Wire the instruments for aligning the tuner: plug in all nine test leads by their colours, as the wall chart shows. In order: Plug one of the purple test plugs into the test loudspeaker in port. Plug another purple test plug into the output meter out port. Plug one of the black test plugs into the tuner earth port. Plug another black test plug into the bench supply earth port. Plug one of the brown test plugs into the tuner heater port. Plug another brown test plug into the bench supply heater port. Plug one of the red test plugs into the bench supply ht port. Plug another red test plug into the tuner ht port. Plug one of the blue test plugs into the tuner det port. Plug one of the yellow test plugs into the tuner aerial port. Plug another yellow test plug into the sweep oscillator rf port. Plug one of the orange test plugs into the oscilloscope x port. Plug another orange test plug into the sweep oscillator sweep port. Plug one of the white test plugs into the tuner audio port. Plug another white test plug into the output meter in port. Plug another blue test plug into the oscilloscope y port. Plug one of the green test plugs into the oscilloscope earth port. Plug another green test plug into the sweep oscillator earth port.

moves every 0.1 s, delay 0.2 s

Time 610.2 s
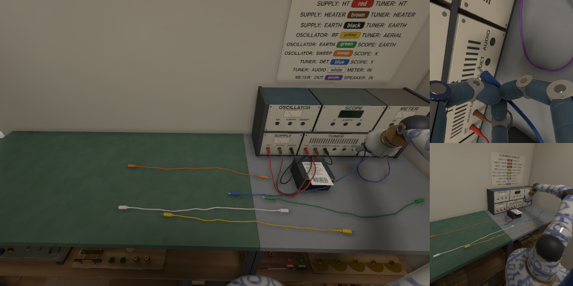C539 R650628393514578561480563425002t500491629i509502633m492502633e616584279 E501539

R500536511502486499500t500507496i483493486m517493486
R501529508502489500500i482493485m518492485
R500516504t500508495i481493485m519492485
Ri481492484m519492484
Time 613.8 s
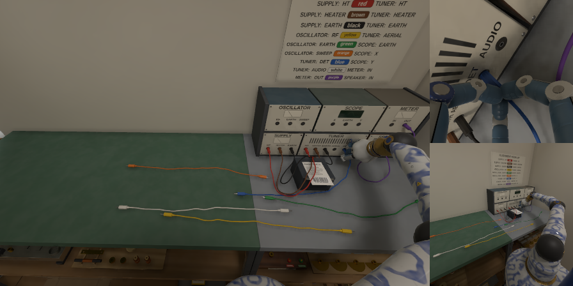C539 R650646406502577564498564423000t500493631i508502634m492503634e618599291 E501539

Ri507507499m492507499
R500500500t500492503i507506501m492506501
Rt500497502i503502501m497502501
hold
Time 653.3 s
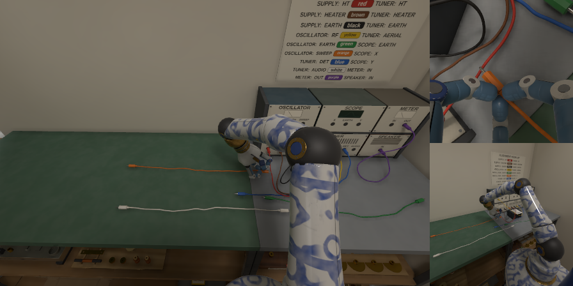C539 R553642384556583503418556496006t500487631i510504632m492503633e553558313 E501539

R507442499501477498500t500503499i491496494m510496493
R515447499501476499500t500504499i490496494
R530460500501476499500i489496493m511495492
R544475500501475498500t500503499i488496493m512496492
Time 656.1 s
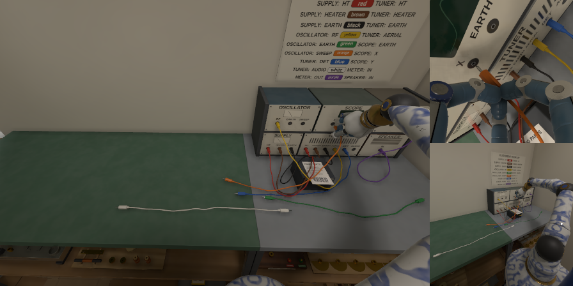C539 R625612402500578563500563422000t500492631i508502634m492501634e604568284 E501539

R500500506
R500500507
R500500507
R500500508
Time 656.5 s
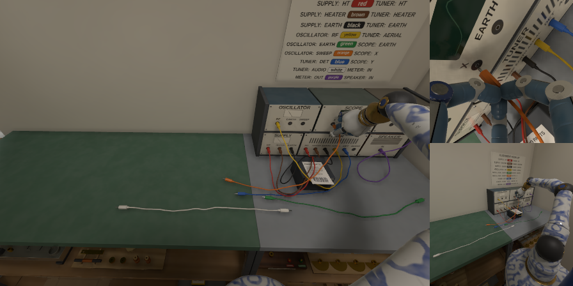C539 R625612403500578563499563422000t500492631i508502634m492502634e604569286 E501539

R500500511
R500500511m525488477
R499500512t500512491
R499501510
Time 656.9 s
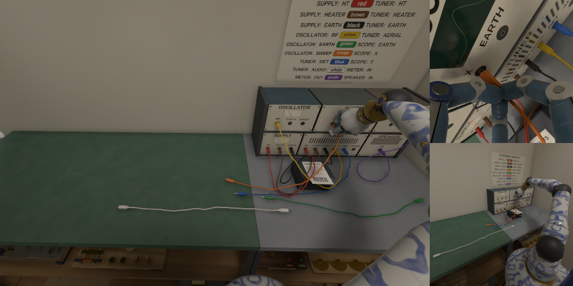C539 R625612406500578562499562422000t500493630i508503634m492503634e603571290 E501539

hold
R499501504i476487477
R499502501
R499501500m525487476
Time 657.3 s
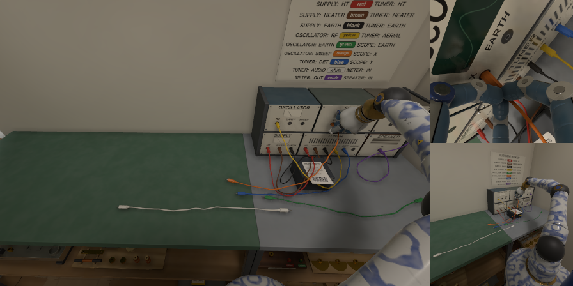C539 R625611407500578562499562422000t500494630i508504634m492503635e603571291 E501539

hold
Rt500512490m525487476
hold
R500500500
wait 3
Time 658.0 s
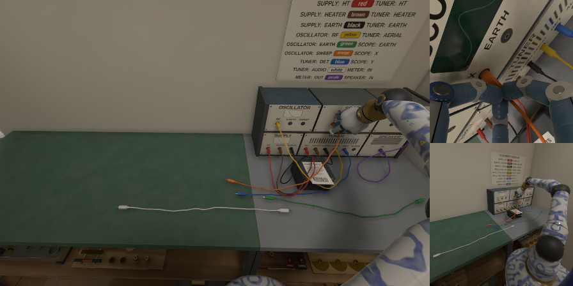C539 R625612406500578563499563422000t500493631i508503635m493502635e603571289 E501539

Rm524488477
Rt500509492i480490481m521490480
R499501501t500501497i491497490m509497490
Rt500492502i503504497m496504497
Rt500491502i507506498m493506498
Rt500491503i507507500m492507500
Rt500493503
Rt500497501i502501500m498502500
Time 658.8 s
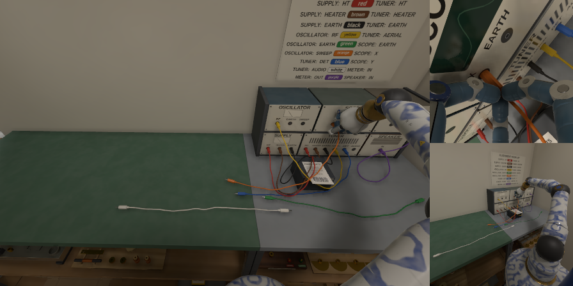C539 R625612407500578563499563422010t500487631i512506632m489506632e603571289 E501539

hold
Rt500501500i500499500
Rt500501500
R500493492500499500500
R500485481499497500500
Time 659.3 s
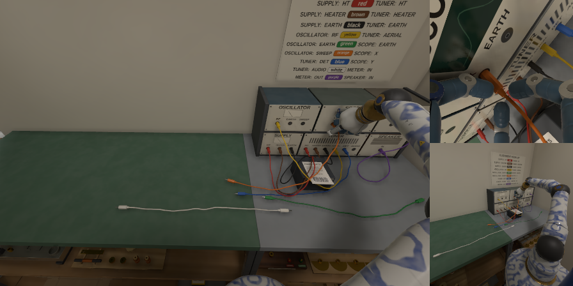C539 R625612407500578563499563422019t500482633i515509632m485509632e603571289 E501539

R498483464499491499500
R496487450499484499500e516499454
R482493448499480500500e517504454
R463499459498479500500
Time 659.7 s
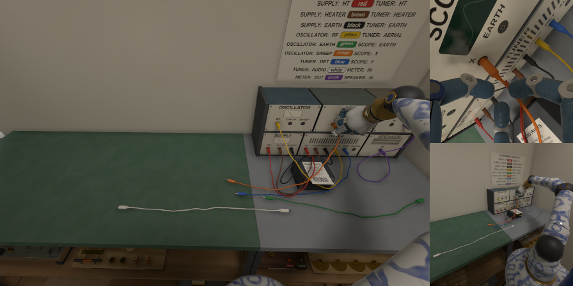C539 R624606395496578562507562422019t500483633i515508632m485509632e607568276 E501539

R446504475498479500500e507504478
R440507487498481500500e509509492
R438509493498482501500e506508500
R436509494498482501500
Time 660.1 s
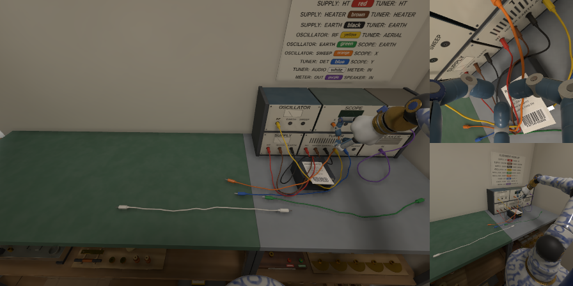C539 R606607380479579557531561427019t500483633i515508632m485509632e610569265 E501539

R436509494499483500500
R436509495499483500500
R435509495499482500500
R436509495499483500500
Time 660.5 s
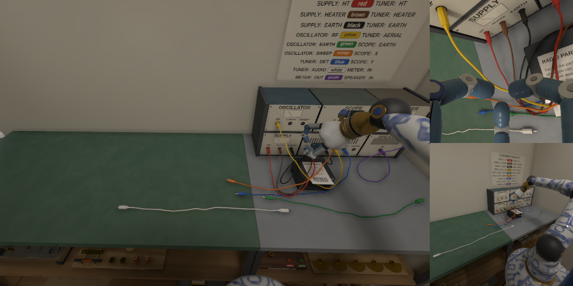C539 R579611377466581549548559436019t500483633i515508632m485509632e610570268 E501539

R436508494499483500500
R436509494498483500500e492499527
R440515495498482500500e491502531
R444522496499481500500
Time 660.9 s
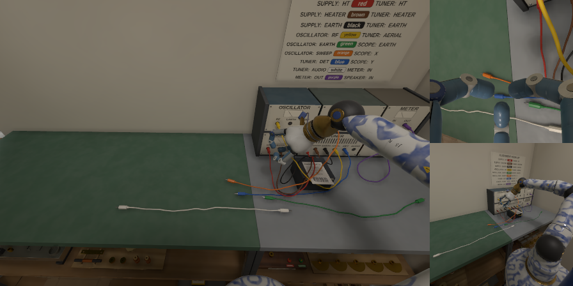C539 R550614375456582538564558449019t500483633i515508632m485509632e607569278 E501539

R458533497499482500500
R473544498499483500500
R487551499499484500500
R495553500499485500500
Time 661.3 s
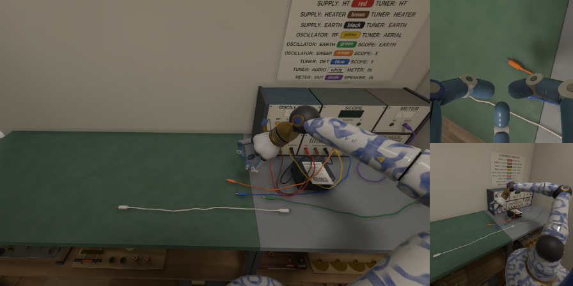C539 R529626373449583523576556467019t500483633i515508632m485509632e606576292 E501539

R499546501500488500500
R501535501500491500500
R501520500500495500500
R500508499500498499500
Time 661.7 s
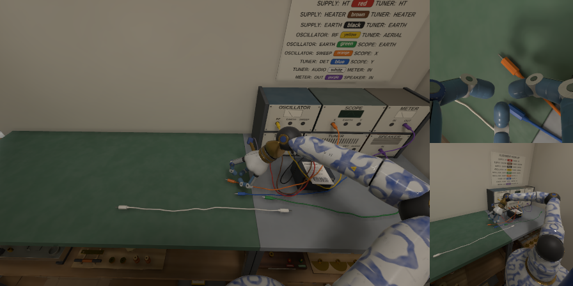C539 R526647372445583511581556483019t500483633i515508632m485509632e608589301 E501539

R500501499
R500499500500500500500
hold
hold
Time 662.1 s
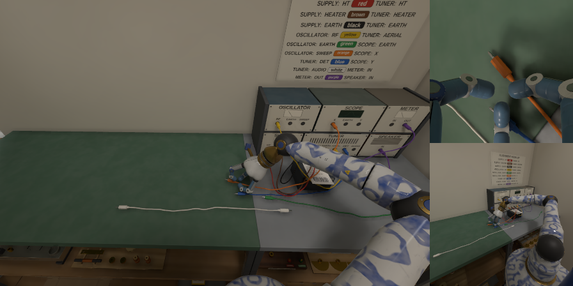C539 R527651372445583509582555486019t500483633i515508632m485509632e609591301 E501539

R500500500
R499501501
R497504505
R495507508500499500500
R495509508
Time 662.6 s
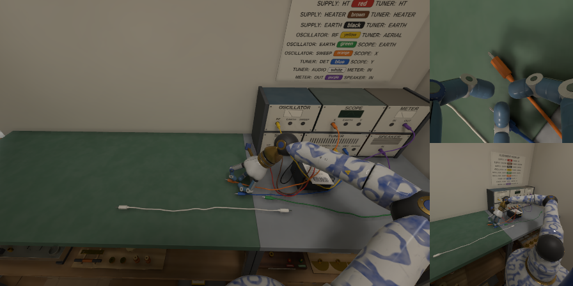C539 R526651373445583509582556486019t500483633i515508632m485509632e608591303 E501539

R495509506
R498508503
R500507501
hold
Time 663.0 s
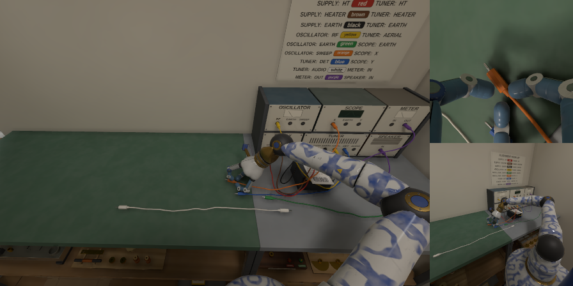C539 R524655376445583508582556486019t500483633i515508632m485509632e607593306 E501539

R499504500t500501500i499502501m500501501
Ri496500501m503499501
Rt500501500
Ri495499500m504499501
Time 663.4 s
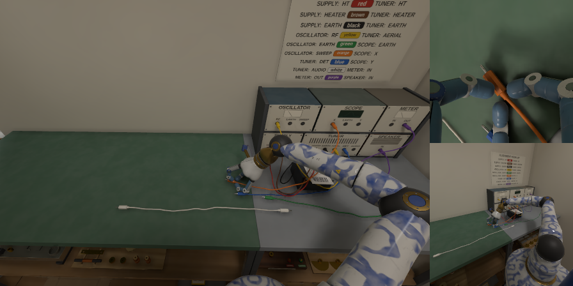C539 R524656376445583508582556486017t500483633i515507632m485507632e607593306 E501539

Ri495499500m505499500
Ri495499500m505499500
Ri499501500m505499500
R499503500m505499500
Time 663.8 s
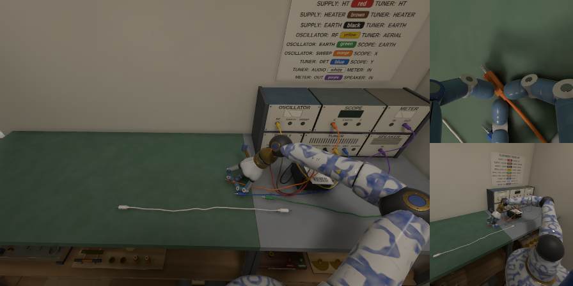C539 R524656376445583508582556486012t500483632i511505633m489505632e607593306 E501539

Rt500502499i496499498m503500498
Rt500504498i493498496m504499496
hold
Rm505499497
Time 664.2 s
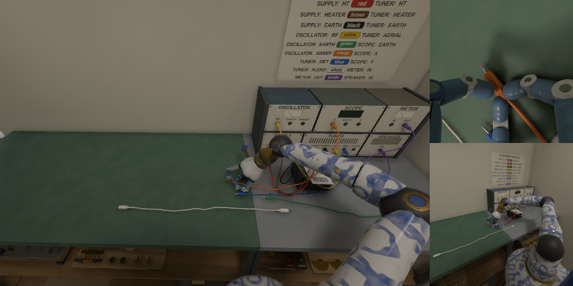C539 R524656376445583509582556486010t500483632i511505633m491504633e607593306 E501539

Rt500504499i493497496m506498497
hold
Rt500504499i491497495m507497495
hold
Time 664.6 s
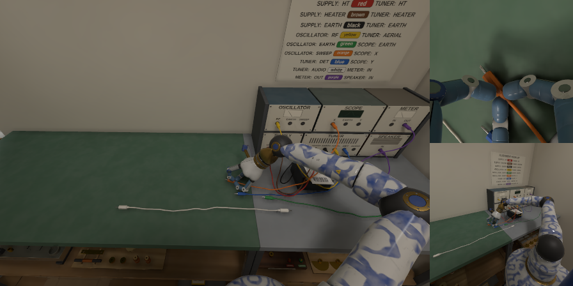C539 R524656376445583509582556486008t500486631i511504633m491504632e607593306 E501539

R499492500500501500500i490496494m508497495
R500476499500502500500t500503499i490496493m509497494
R503458497500506501500t500504499i490496494m509496494
R507445494501510501500i489495493m510496493
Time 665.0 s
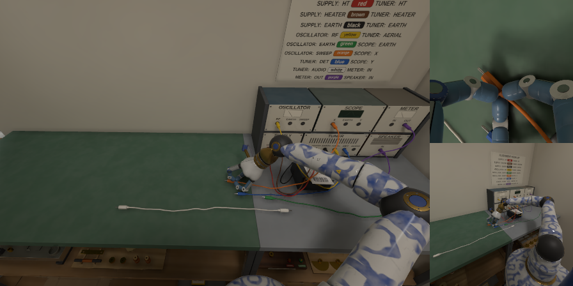C539 R524653376445583509582556485005t500488630i509504632m491503632e606591304 E501539

R512440491501512501500t500504499i489496493m511496493
R515440490500514501500t500504499i488496492m512496492e499465464
R523443491501518502500t500504498i487495491m513495491e498466459
R532448492501521502500t500505498i486495490m514495490
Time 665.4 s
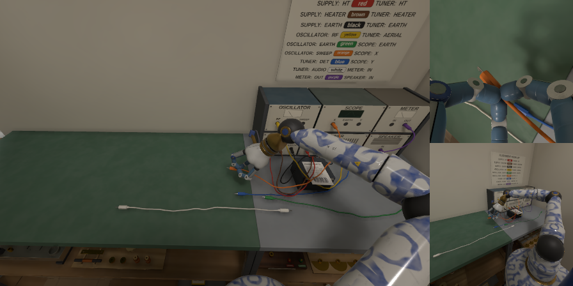C539 R529630373447582519578557474002t500491629i508502632m492502632e606576292 E501539

R543457495501523502500t500506497i485494489m515494489e505486458
R551468498501525502500t500506496i484494488m516494488e507494460
R556477501502527502500t500507496i483493487m517493487
R558482502502527502500t500508495i482493486m518493486
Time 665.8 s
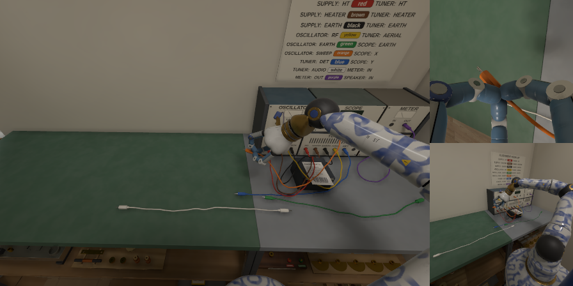C539 R544609371454581537564559451001t500491630i508502633m492502633e608568273 E501539

R558485504502527502500i482492485m518493485
R558487506502527501500t500509494i481492484m519492484
R552493513501525501500i480492483m520492483
R544501523501522501500t500510493i480491482m520491482
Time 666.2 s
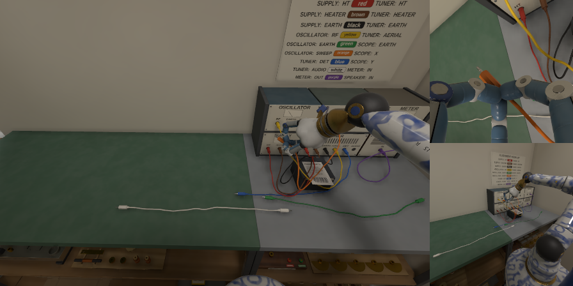C539 R570601373471578555538563432001t500492630i508502634m492502633e606564259 E501539

R532511532501517500500i479491482m521491482
R521517536501512500500t500511492i478490481m522491481
R515519538501509500500i478490480m522490480
R513520538501508500500t500512491i477490479m523490479
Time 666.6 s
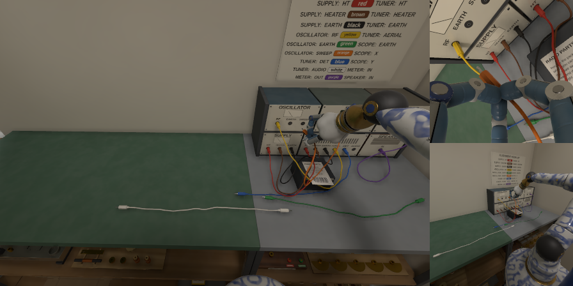C539 R588603384486577562515564425001t500492630i508502634m492502634e603561266 E501539

R510518534501507499500t500513491i477489478m523490478
R508515528501506499500
R505510518501504499500e494500515
Rt500513490
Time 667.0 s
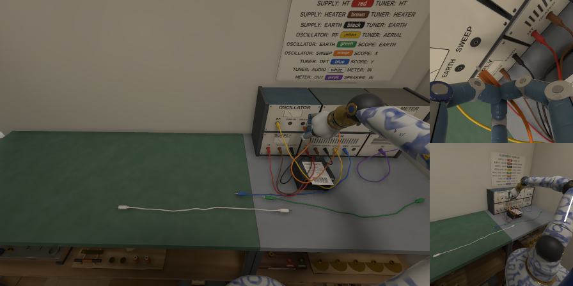C539 R593611399493577564507564423000t500492631i508502634m492502634e602564279 E501539

Ri476489477
hold
hold
R500500501501502500500
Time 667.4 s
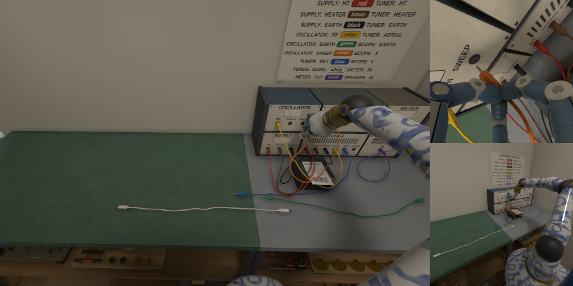C539 R594612402495576564505564424000t500492631i508502634m492502634e601563280 E501539

R500498501500505500500
R500497501500506500500
R500498501500506499500m524489477
R501499501499504500500
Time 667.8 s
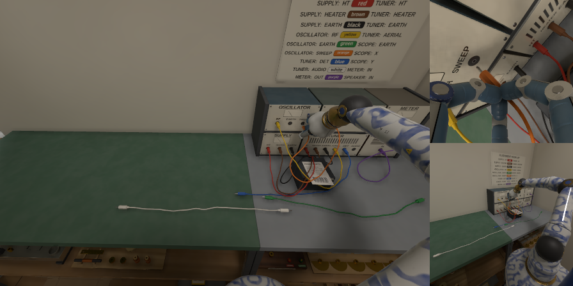C539 R594612402498576565502565424000t500492631i508502634m492502634e598561280 E501539

R500499502499502500500
R500500503
R500500505
R500500506
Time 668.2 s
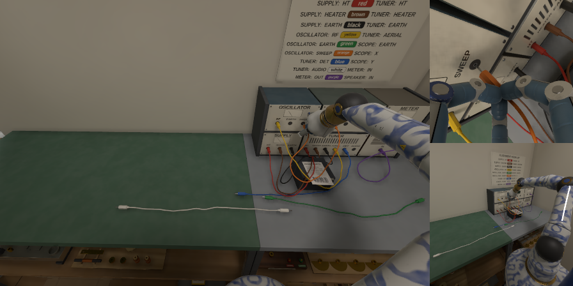C539 R595612403502577564498564423000t500492631i508502634m492502634e597560282 E501539

R500500507
R500499508
R500500510
R499500510
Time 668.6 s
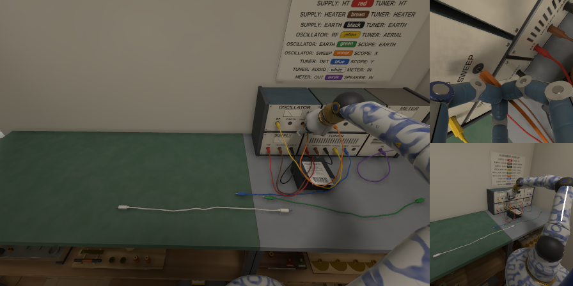C539 R595612405502577564498564423000t500493631i508502634m492502634e597561285 E501539

R500500512
R500501512
hold
R499501505
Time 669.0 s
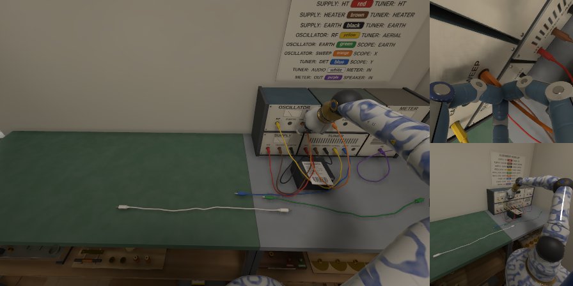C539 R595611408502577564498564423000t500494630i508504634m492504634e597562288 E501539

R499501501
R499501500
hold
R499501501
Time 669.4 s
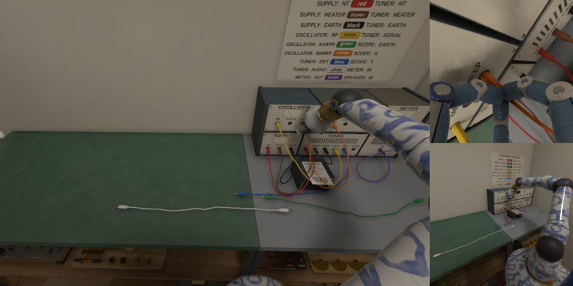C539 R595611407502577564498564423000t500494630i508503634m492503634e597562286 E501539

hold
Rm524488477
Rt500509493i480490481m520490481
Rt500500498i492496491m508496491
Rt500492502i504503497m496503497
Rt500490503i507506499m493506499
Rt500490503i508507500m492507500
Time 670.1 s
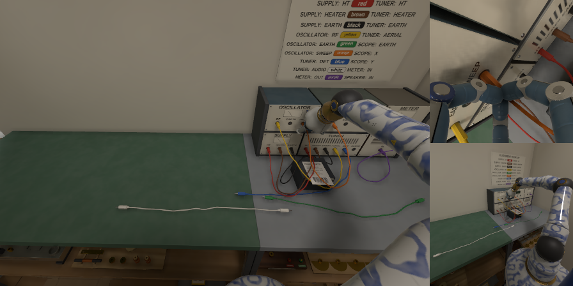C539 R595612407502577564498564423001t500492630i508503633m492503633e597562286 E501539

Rt500492503i505505501m494504501
Rt500497501i502501500m498501500
hold
Rt500501500
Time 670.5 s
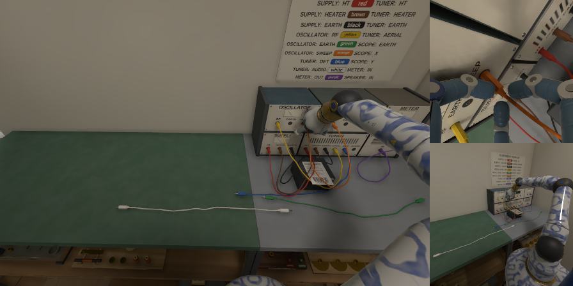C539 R595612407502577564498564423020t500482633i515509633m485509632e597562286 E501539

R500499499
R501491494500501500500
R503480487500503500500
R509469478500511501500
R516460471499519501500
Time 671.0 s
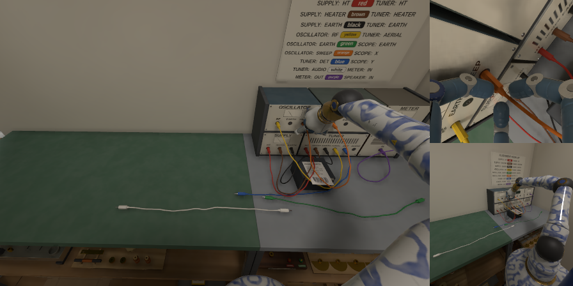C539 R595609406502577564497564423019t500482633i515509632m485509632e595560283 E501539

R518458467498524501500
R516461467498526502500
R505476468498527502500
R490496470497527502500
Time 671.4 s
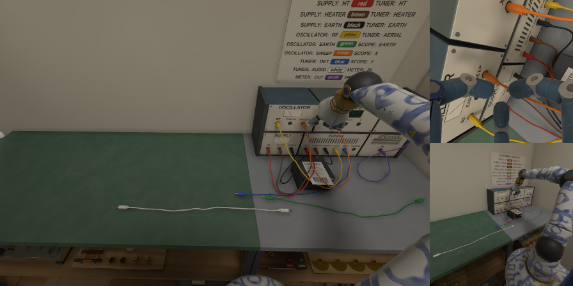C539 R602593393519578560474563427019t500483633i515509632m485509632e583548273 E501539

R475517474497526501500
R465533477498525501500
R460540478498524501500
R459541478497523501500
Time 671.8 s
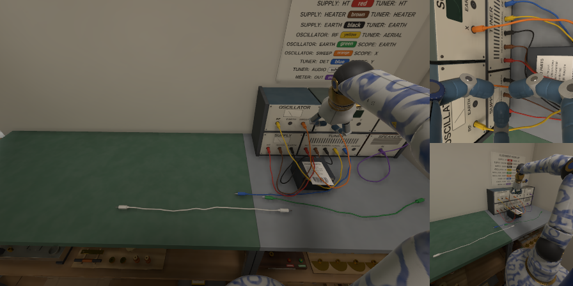C539 R597594380538580547446560441019t500483633i515509632m485509632e563540270 E501539

R458541479497523502500
R459542480498523502500
R461542480498522502500
R465543478498520502500
